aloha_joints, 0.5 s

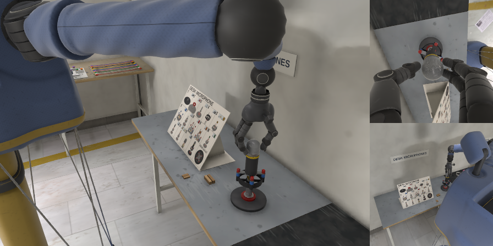R joints 105 67 -119 110 -75 1 -25, 642 -503 247, -3 1 -100, -92 39 3, 50, tips 0 -37 176, 15 35 178, -15 35 178. Torso joints 875. Base. Camera -54 -1106 797, 49 74 -45, 82 -57 -3
[1.829, 1.175, -2.069, 1.924, -1.308, 0.023, -0.441, 0.33, 0.000, -0.037, 0.176, 0.015, 0.035, 0.178, -0.015, 0.035, 0.178, 0.875, 0.000, 0.000, 0.000]

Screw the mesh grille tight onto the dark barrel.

[1.876, 1.159, -2.132, 1.941, -1.290, 0.008, -1.390, 0.33, 0.000, -0.037, 0.176, 0.015, 0.036, 0.178, -0.015, 0.035, 0.178, 0.874, 0.000, 0.000, 0.000]
